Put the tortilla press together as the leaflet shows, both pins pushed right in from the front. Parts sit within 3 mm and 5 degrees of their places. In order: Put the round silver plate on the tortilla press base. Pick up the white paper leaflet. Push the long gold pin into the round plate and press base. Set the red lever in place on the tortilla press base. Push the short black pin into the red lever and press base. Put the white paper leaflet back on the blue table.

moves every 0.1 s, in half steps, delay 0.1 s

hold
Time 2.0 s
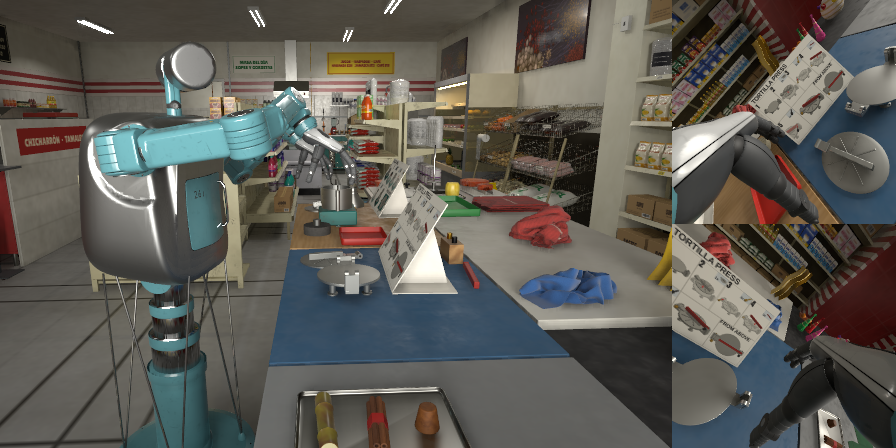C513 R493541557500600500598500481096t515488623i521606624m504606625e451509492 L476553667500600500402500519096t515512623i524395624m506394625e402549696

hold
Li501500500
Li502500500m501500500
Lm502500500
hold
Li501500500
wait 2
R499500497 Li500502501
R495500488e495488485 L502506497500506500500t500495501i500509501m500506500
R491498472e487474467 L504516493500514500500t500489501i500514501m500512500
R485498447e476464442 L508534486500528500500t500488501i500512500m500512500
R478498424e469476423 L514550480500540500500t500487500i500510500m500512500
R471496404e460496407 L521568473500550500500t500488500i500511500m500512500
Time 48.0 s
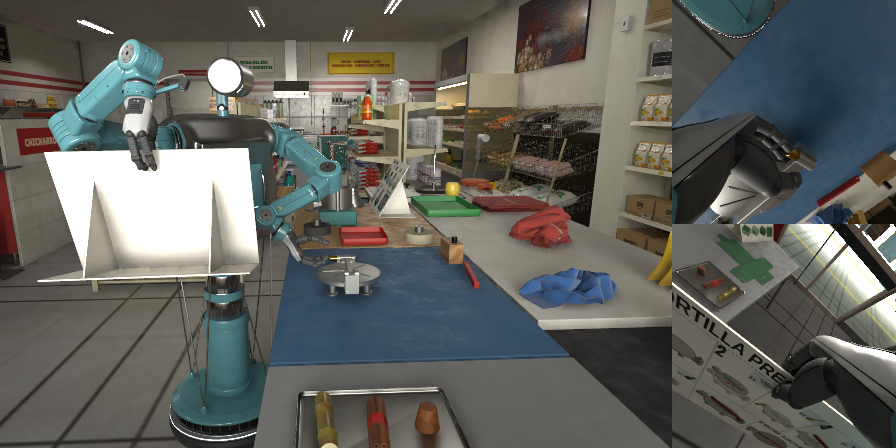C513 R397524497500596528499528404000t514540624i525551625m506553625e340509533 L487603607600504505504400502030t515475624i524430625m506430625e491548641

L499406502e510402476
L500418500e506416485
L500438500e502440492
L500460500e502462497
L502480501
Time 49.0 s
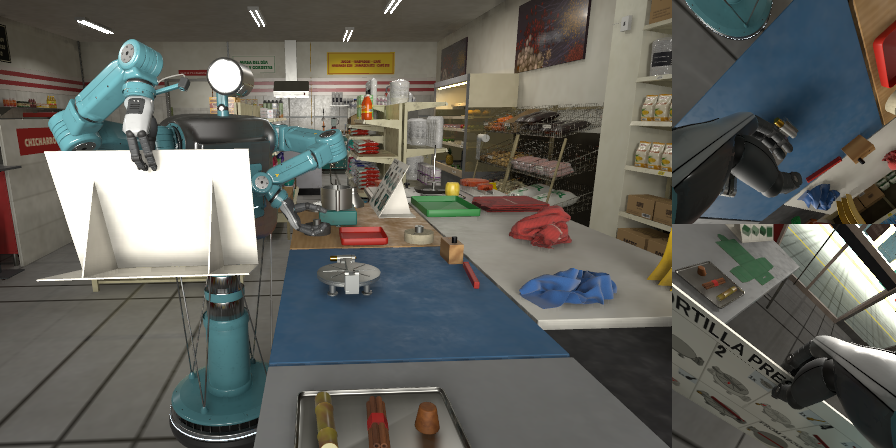C513 R397524497500596528499528404000t514540624i525551625m506553625e340509533 L486579607600504506504400502030t515475624i524430625m506430625e493524636

B506494500
B513487501
B521479501
B527472501
B533466501
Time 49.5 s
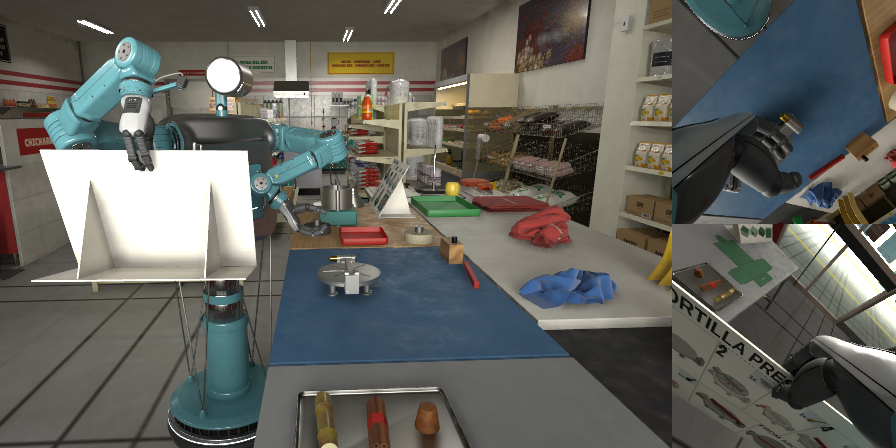C513 R398524490500596527499527404000t514541624i524551625m506552625e341509525 L487579600600504506504400502030t515475624i524430625m506430625e494524629

B539462502
B543458502
B545455502
B546453502
B546453501
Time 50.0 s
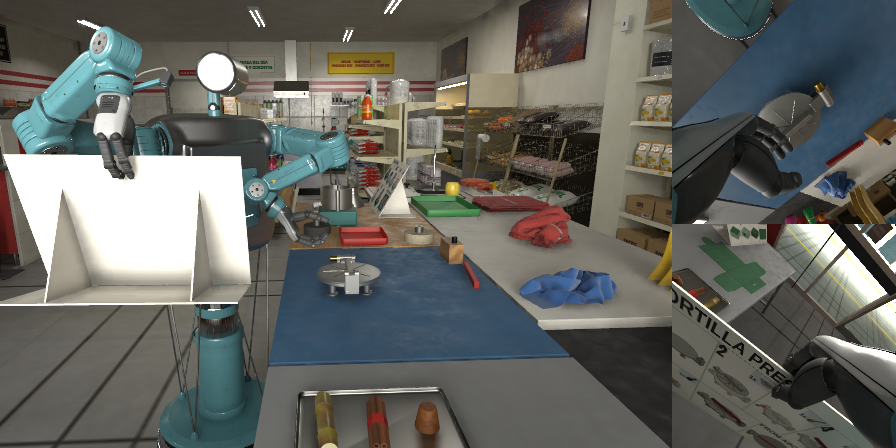C513 R400524459500596528500528404000t514541624i524551625m506552625e343509495 L488579570600504507504400502030t515475624i524430625m506430625e495524599

B544455501
B542458502
B539461502
B534466501
B528472501
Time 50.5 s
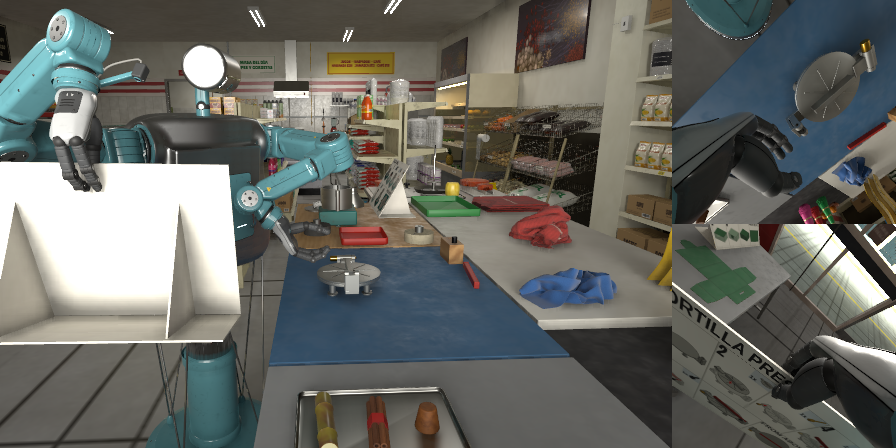C513 R402524425500596528500528404000t514540624i524551625m506552625e345509460 L490579536600504507504400502030t515475624i524430625m506430625e496524565

B521478501
B514486501
B507493500
hold
hold
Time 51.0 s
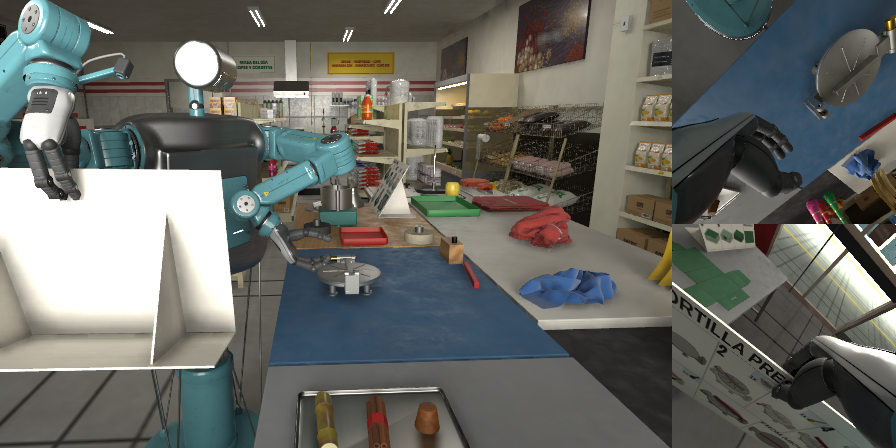C513 R403525410500596528500528404000t514540624i524551625m506552625e346509445 L490579521600504508504400502030t515475624i524430625m506430625e497524550

hold
hold
hold
hold
hold
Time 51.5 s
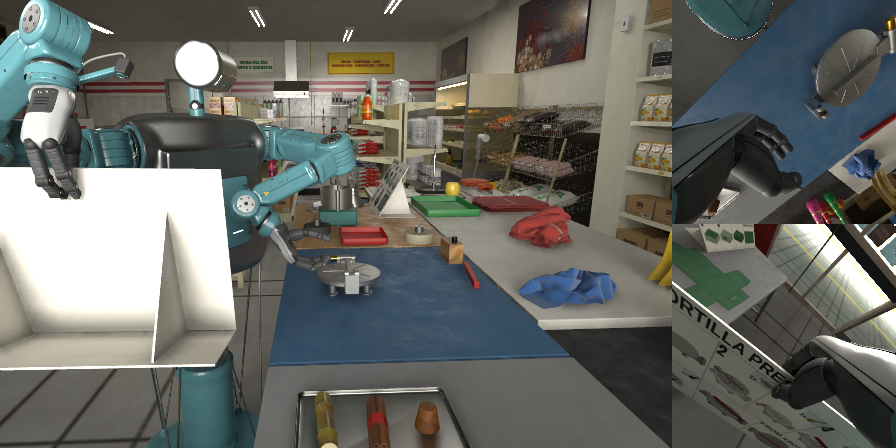C513 R403524410500596528500528404000t514540624i524551625m506552625e346509445 L490579522600504507504400502030t515475624i524430625m506430625e497524551

L505500503501494503500t501503500i500497500m500497500
L511502504499488506500e508490507
L522504511497476512500i500498500e511472509
L532504517494466518500e517462515
L544506524494456522500t500501500e533476534
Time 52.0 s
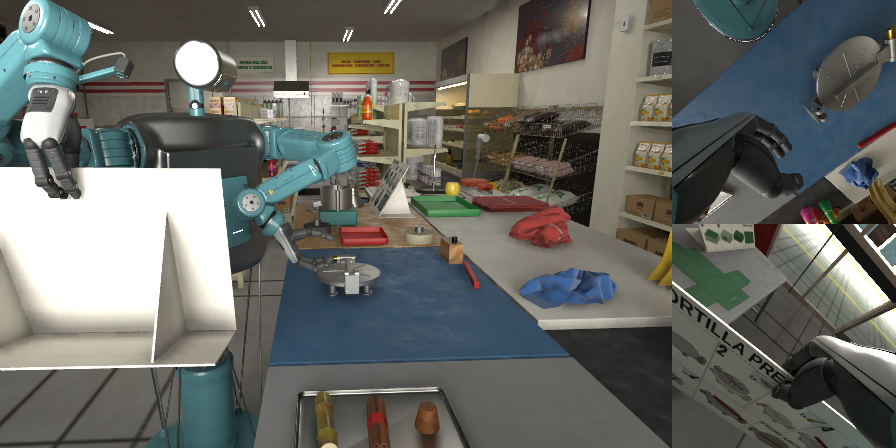C513 R403524410500596528500528404000t514540624i524551625m506552625e345509445 L493579523598508516508400503036t515478624i524428625m506428625e498521552

L554506527490450524500
L561508531487448525500
Rt510536479i495481490m498480487 L566510534485446526500e552518573
L570510539484446523500
L573512541482448519500
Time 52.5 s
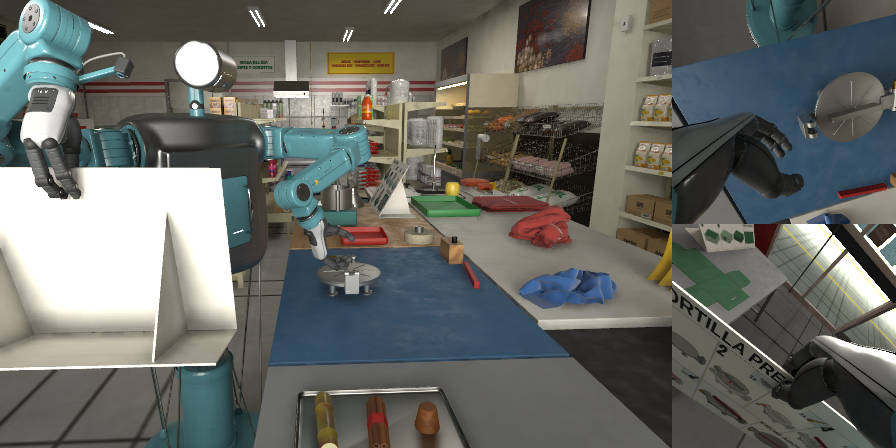C513 R403524410500596528500528404000t514540624i523551625m506552625e345509445 L506582532578531554524405520036t515479624i524428625m506427625e509520565

L574512544480448518500
L576514545476448516500
L577514546476448514500
L579514547475448511500
L578514549473448510500
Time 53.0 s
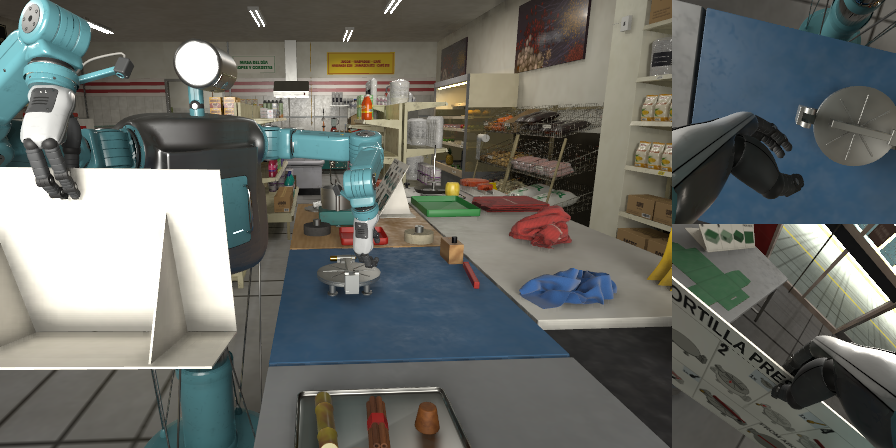C513 R403524410500596528500528404000t515540624i523552625m507552625e345509445 L524586544539554575523416549036t515479624i524428625m506427625e519523587

L579514551473448507500e511502579
L580514554472448504500
L580516554474448501500
L580516554473448498500
L579516556473448495500
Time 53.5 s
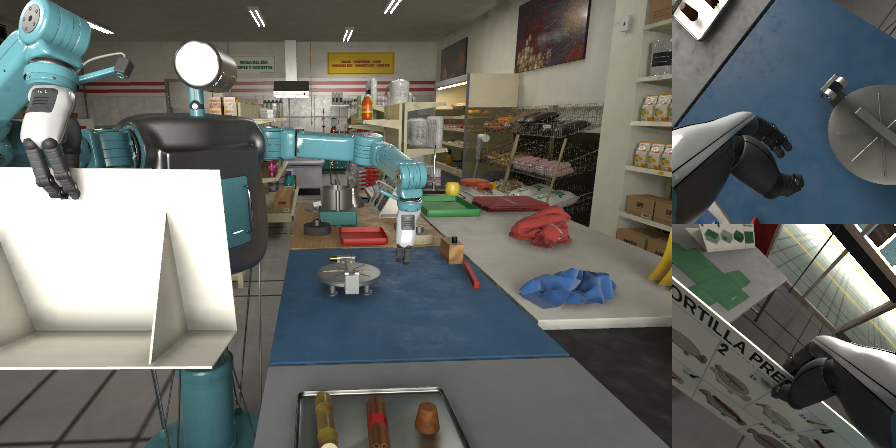C513 R403524410500596528500528404000t515540624i523552625m507552625e346509445 L543591557499573568497432573036t515479624i524428625m506427625e522525607

L577518558472448493500
L577518558473448491500
L577518558475448487500
L577520558476448486500e490502545
L576520557478448482500
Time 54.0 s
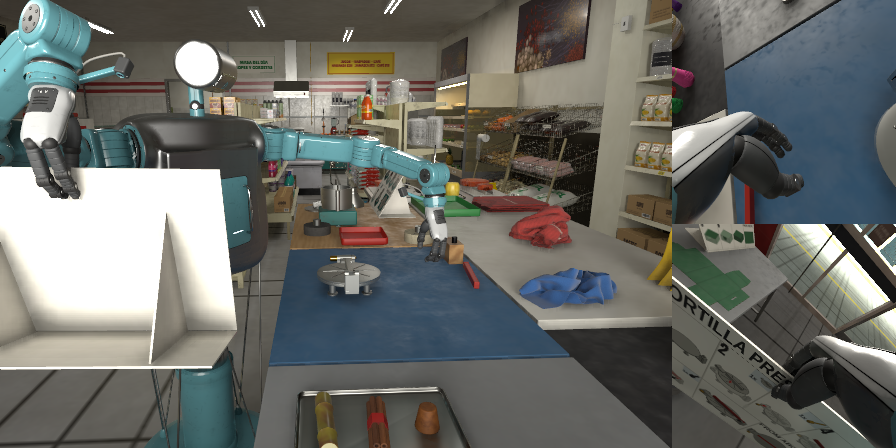C513 R403524410500596528500528404000t515540624i523552625m507552625e346509445 L563596570477588542456452576036t515479624i524428625m506427625e520528623

L576520557479448481500
L573522557482448480500
L573522557484448476500
L572524554485448475500
L571526553488448474500
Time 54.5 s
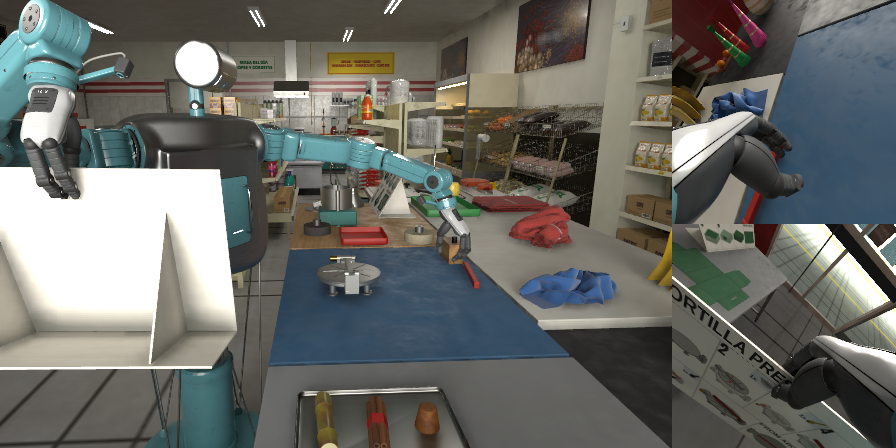C513 R403524410500596528500528404000t515540624i523552625m507552625e345509445 L583602584480597514419475552036t515479624i524428625m506427625e517530631

L565526550491452476500
L562528544493458477500
L553528536495466481500
L540526526498476487500
L527518518500488493500
